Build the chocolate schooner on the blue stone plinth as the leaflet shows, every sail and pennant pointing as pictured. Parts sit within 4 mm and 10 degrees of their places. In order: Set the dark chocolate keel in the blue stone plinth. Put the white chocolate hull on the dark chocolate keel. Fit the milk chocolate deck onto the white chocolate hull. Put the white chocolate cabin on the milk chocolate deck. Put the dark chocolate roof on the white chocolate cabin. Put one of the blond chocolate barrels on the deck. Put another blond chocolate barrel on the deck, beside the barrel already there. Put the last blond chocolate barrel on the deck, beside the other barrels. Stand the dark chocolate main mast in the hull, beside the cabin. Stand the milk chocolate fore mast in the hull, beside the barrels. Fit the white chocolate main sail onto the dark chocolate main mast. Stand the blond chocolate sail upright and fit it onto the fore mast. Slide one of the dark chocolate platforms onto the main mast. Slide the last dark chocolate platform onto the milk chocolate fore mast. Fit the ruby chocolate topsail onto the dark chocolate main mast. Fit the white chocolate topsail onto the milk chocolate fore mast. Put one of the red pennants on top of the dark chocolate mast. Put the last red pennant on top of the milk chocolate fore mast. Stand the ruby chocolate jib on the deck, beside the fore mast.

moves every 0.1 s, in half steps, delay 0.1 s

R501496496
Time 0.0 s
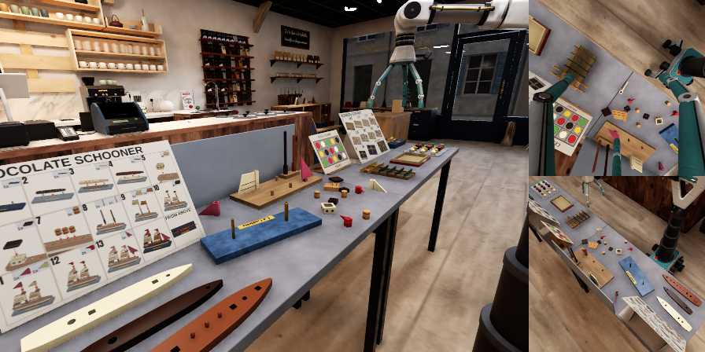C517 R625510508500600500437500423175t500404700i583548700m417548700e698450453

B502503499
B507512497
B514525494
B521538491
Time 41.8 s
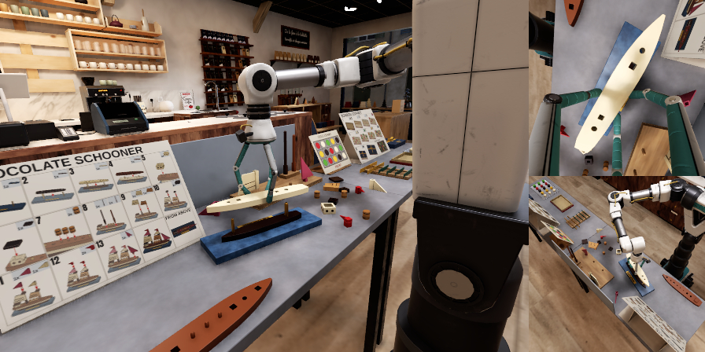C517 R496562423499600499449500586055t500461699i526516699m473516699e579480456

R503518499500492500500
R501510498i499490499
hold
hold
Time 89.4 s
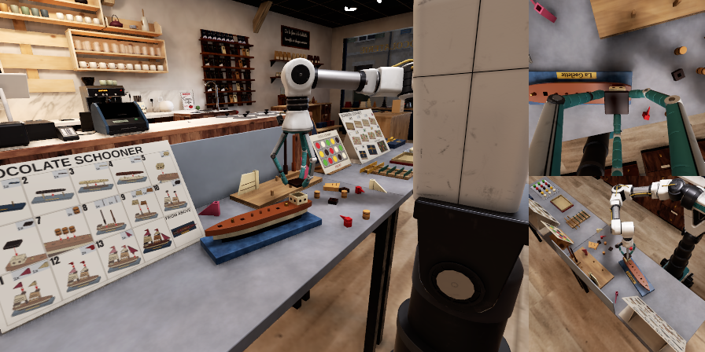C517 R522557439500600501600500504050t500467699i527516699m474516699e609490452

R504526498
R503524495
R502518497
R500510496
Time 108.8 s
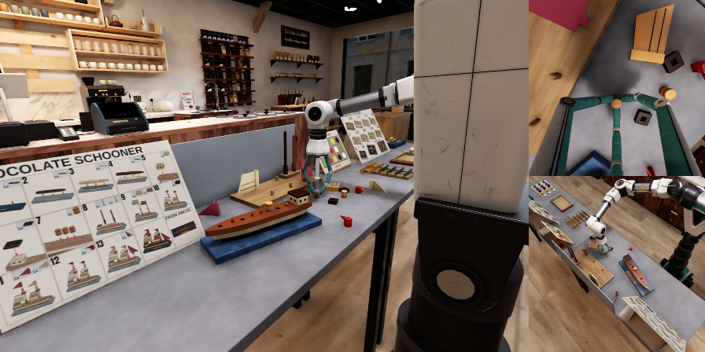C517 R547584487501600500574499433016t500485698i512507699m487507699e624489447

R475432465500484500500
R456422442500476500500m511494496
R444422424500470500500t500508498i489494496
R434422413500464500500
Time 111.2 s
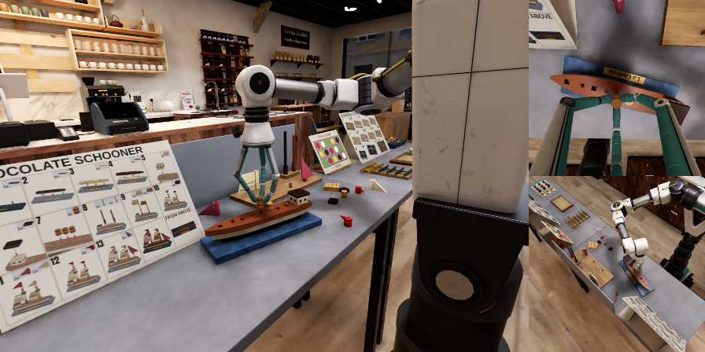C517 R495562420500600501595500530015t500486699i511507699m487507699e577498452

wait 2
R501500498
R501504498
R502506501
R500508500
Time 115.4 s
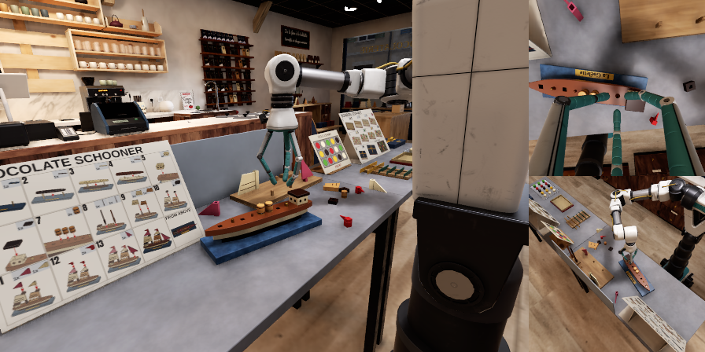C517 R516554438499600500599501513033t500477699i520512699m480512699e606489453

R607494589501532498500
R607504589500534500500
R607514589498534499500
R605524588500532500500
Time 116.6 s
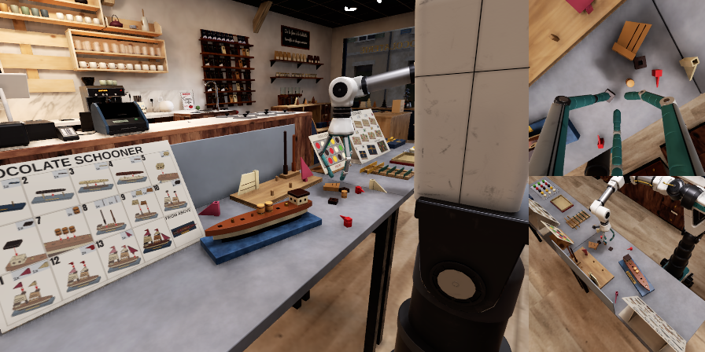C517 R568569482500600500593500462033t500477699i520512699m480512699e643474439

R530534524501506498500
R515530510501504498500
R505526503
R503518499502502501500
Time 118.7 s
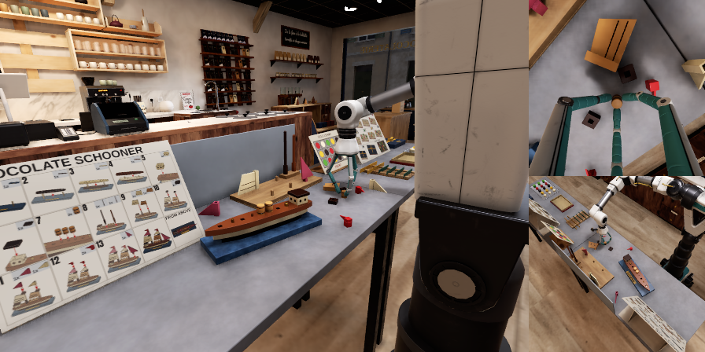C517 R572585486501600500589500455018t500485699i514508700m486508700e641479440

Rt500505498i491495496m508495497
Rt500509496i487492494m513492494
R499490497i488493495m513494495
R499474497
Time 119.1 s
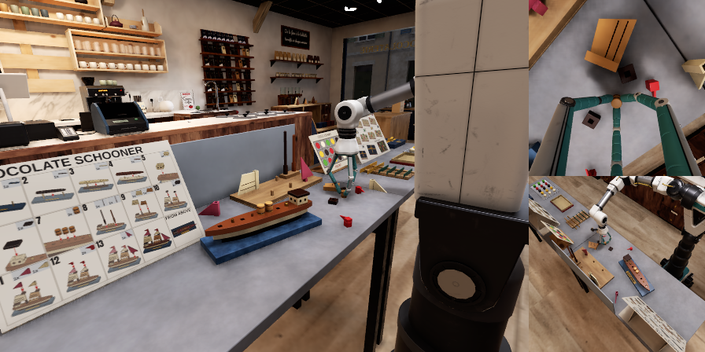C517 R572585486501600500589500455016t500486698i512507699m487507699e641479440

R490454489500496500500
R474438477500492500500m512493495
R453428459500484500500
R433426441500480500500
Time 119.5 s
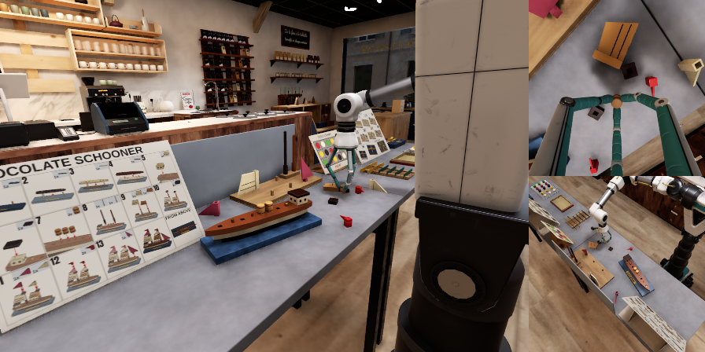C517 R569577483500600500591500459016t500486698i512507699m487507699e642477440

R419426430500474500500
R413428421498472499500e471504520
R410426422498468499500e461506525
R408428421498466499500e451510528
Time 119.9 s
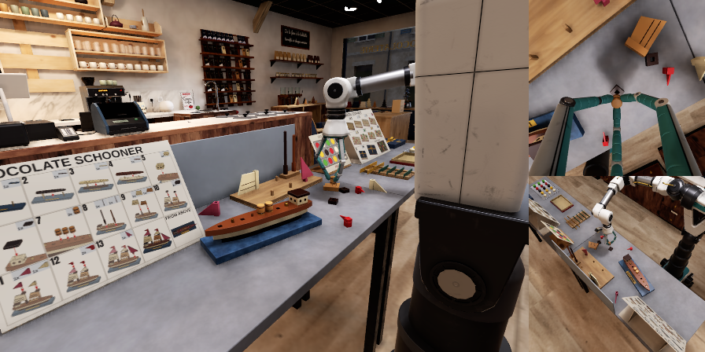C517 R555564471500600501597500474016t500486698i512507699m487507699e638477443

R406432420500464500500e447520528
R406440417500462500500
R402448415500462500500
R401456414500460500500
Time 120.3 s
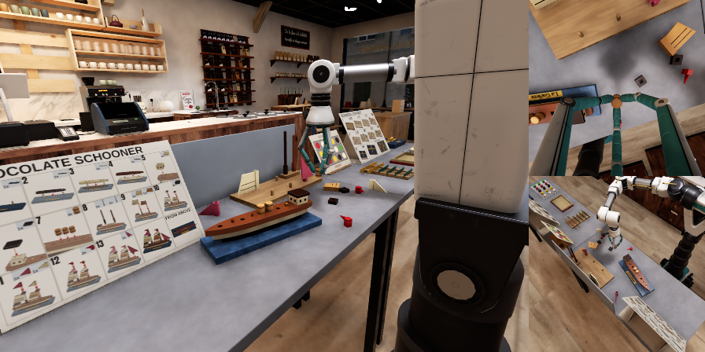C517 R538554458500600501600500496016t500486698i512507699m487507699e626481448

R397464412498460499500
R398474410498460499500
R397484409500460500500
R397494409500462500500
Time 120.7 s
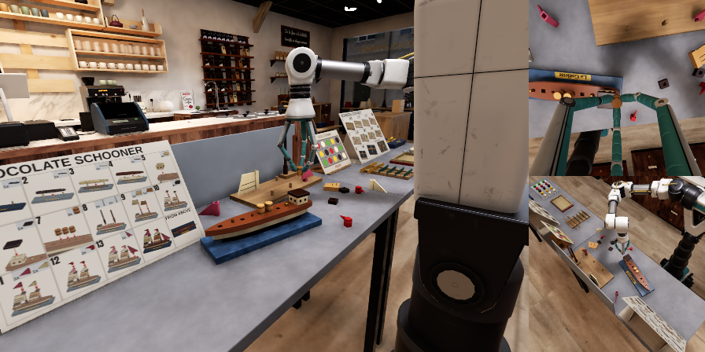C517 R521549443500600500598500519016t500486698i512507699m487507699e608487453

R395502408499462502500
R395508408499466502500
R399514413499468502500
R407516418502472501500
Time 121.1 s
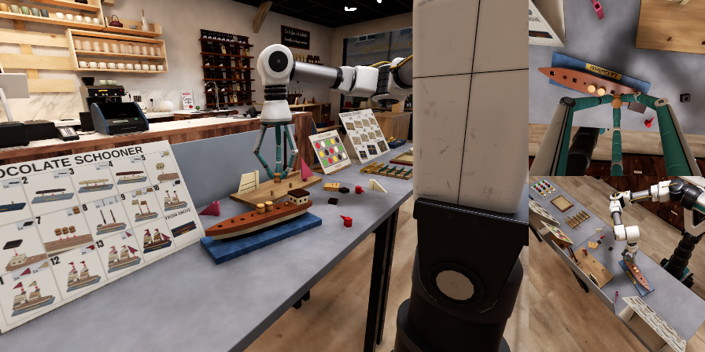C517 R503551428500600500592500540016t500486698i512507699m487507699e586492454

R421520431502478501500
R438526444502482501500
R458536462499486502500
R474544474499488502500
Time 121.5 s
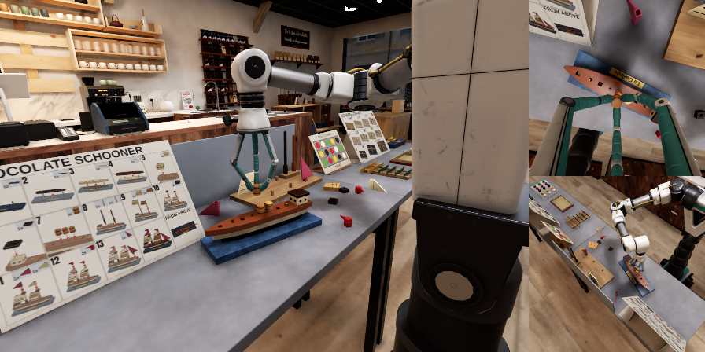C517 R491555418500600501586500550016t500486698i512507699m487507699e571496452

R486544484499490502500
R494536491
R498522496
hold
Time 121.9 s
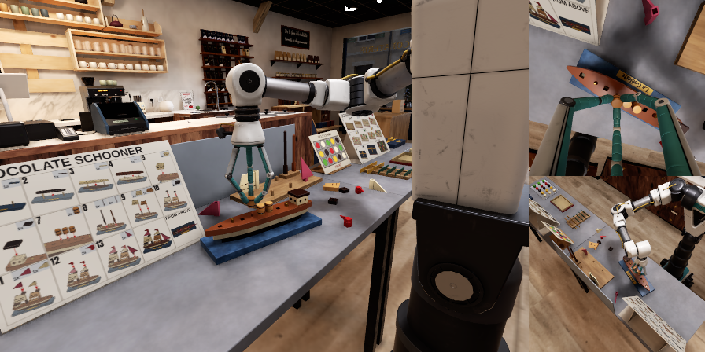C517 R489562416500600500584500554016t500486698i512507699m487507699e570499451

hold
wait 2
R500500496501500498500
R499502497
R499504497
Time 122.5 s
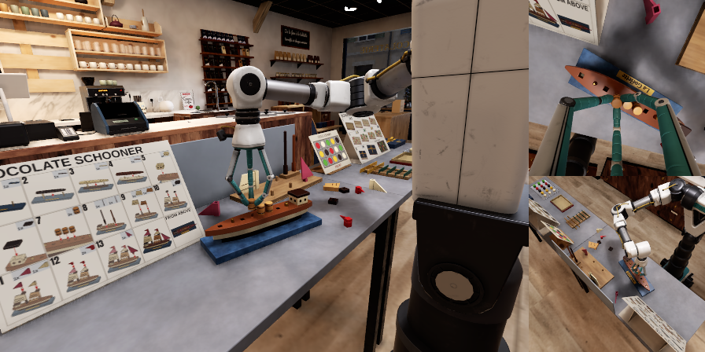C517 R489563416500600500584500554016t500486698i512507699m487507699e570499451

R499506497501500498500
R499508497
R499508497501500498500
R499508497
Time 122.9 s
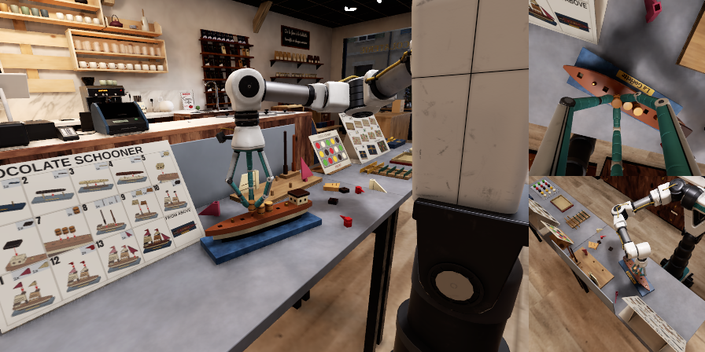C517 R489564416501600501584499554016t500486698i512507699m487507699e570500450

R499506497
R499506497
R499506497
R500506496
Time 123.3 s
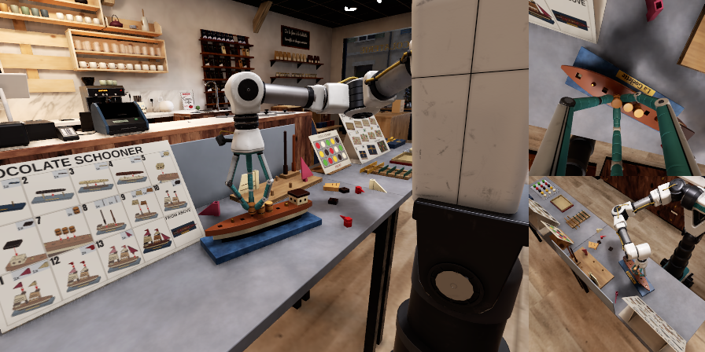C517 R489566416501600501584499554016t500486698i512507699m487507699e570501450

R500508496
R501508498
R501510498
hold
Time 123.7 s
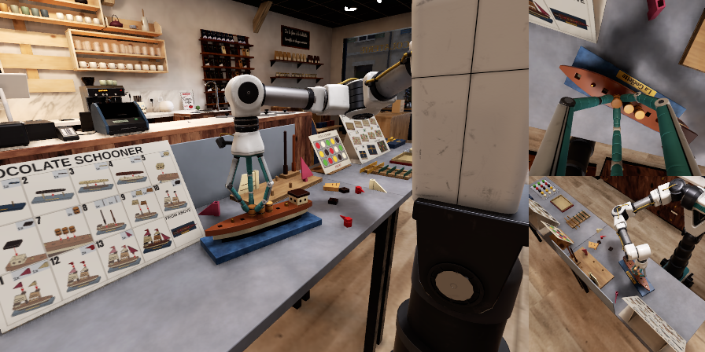C517 R489567416501600501584499554016t500486698i512507699m487507699e570501450

R500504496
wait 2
Rt500504499i494496498m506497498
Rt500499500i499500500m500500501
Ri501500500m499500500
Rt500498500i501501500m499501500
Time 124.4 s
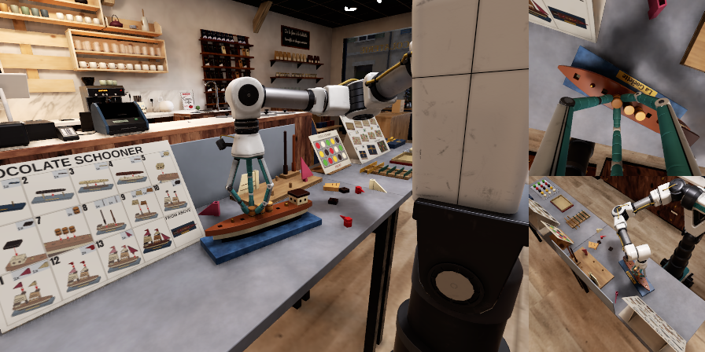C517 R489568416501600501584499554018t500485698i513507699m486508699e570502450

Rt500498500i502501500m498501499
Rt500498500
Rt500499500
Rt500499501i502501500m499501501
R501492498t500498501i502502500m498501501
R501480498
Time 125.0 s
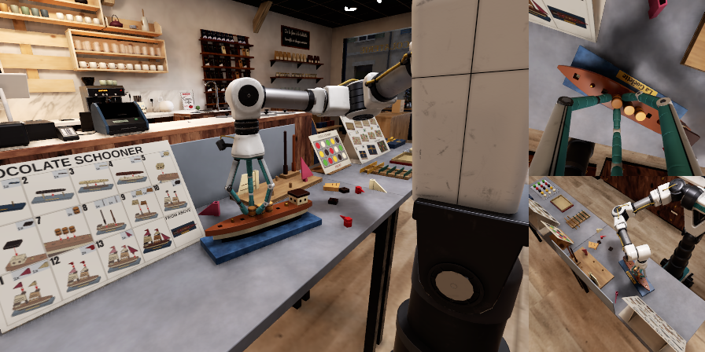C517 R489568416501600501584499554024t500482699i516509699m484510699e570502450

R499462497i501501500
R499444497t500499500
R498436496
R499442497
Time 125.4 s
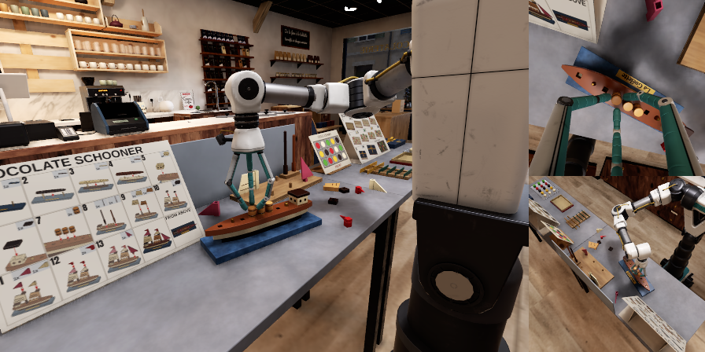C517 R489562416501600501584499554027t500480699i517510699m483510699e569498451

R499456497
R499468497
R499480497
hold
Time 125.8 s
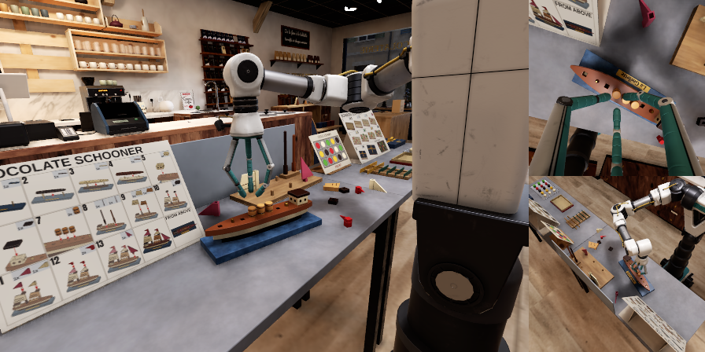C517 R489555416501600501584499554027t500480699i517510699m483510699e568496451

R499494497
hold
hold
hold
B500496500
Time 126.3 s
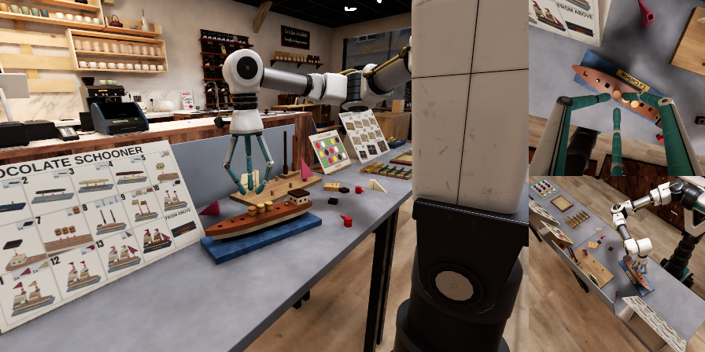C517 R489554416501600501584499554027t500480699i517510699m483510699e568496451

B500486500
B500471500
B499456500
B499445500
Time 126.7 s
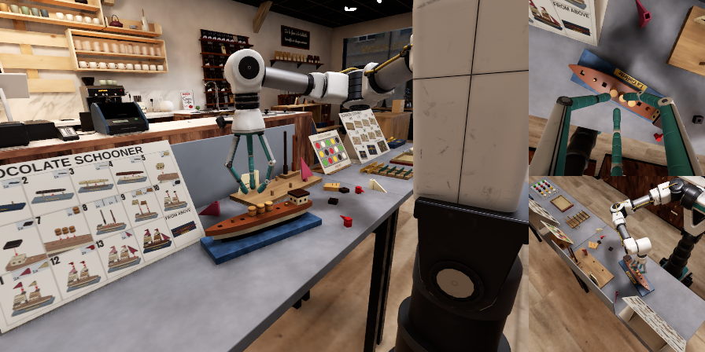C517 R493554420502600502584498554027t500480699i517510699m483510699e576496459

B499440500
B500440500
B500444500
B499453500
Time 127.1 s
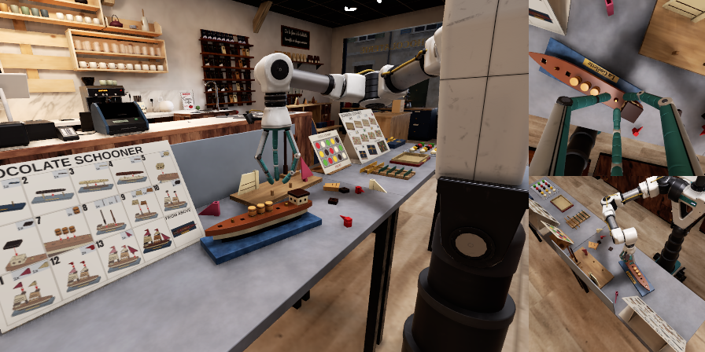C517 R512554440501600500584499554027t500480699i517510699m483510699e594496477

B499465500
B500480500
hold
hold
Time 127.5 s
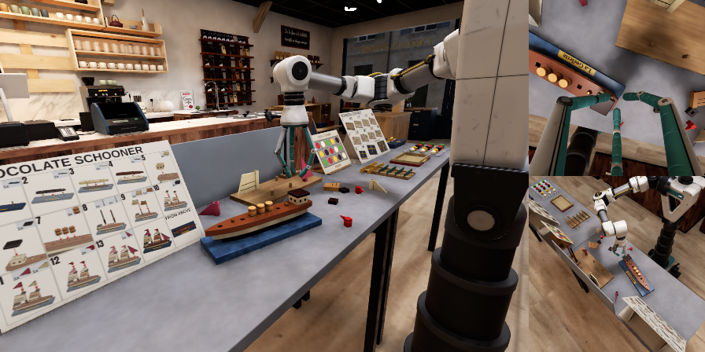C517 R521554449501600500584499554027t500480699i517510699m483510699e598496483

hold
hold
hold
hold
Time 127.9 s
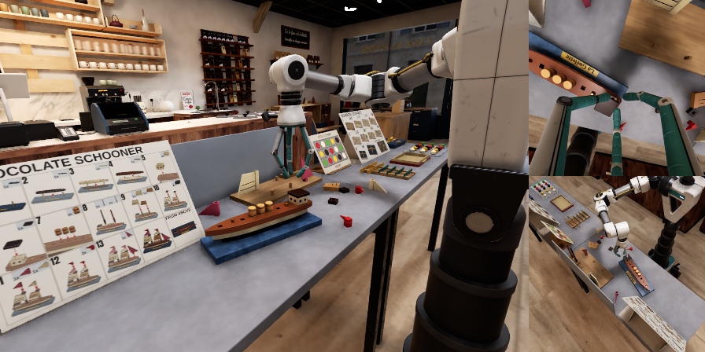C517 R519554447501600501584498554027t500480699i517510699m483510699e599496483

hold
hold
hold
hold
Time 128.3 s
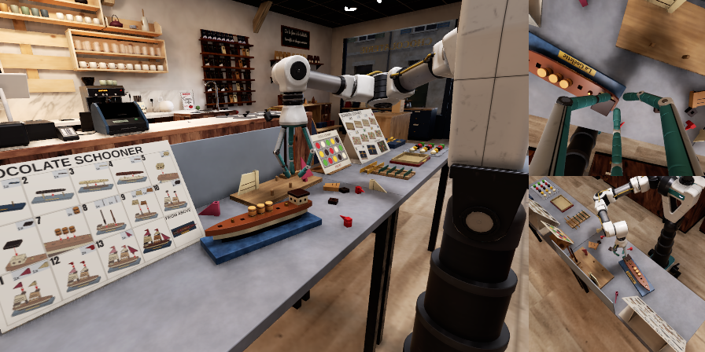C517 R521554449501600501584499554027t500480699i517510699m483510699e600496484

R501482498500502500500t500502499i498498499m502499499
R501466506500506500500t500506498i492495498m508496498e506472509
R502452527500514500500t500501500i498499500m502499500e514452516
R501452555500522500500t500504500i495497499m505497499e523450517
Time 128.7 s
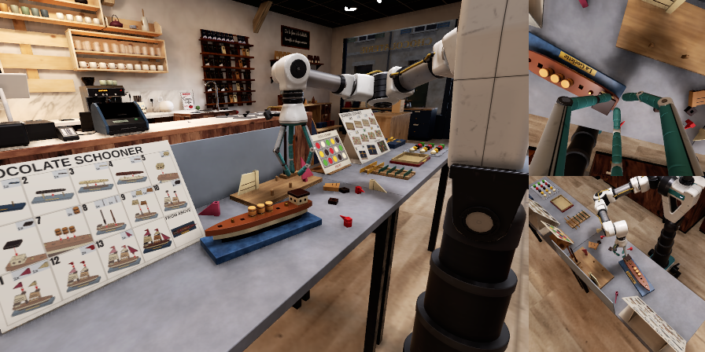C517 R521551449501600501585499552018t500484698i513507698m487508698e600492485

R501454588500534500500t500497501i504503501m496502501
R502458613500542500500t500498501
R504462625502550501500
R503462630502556501500m498501501
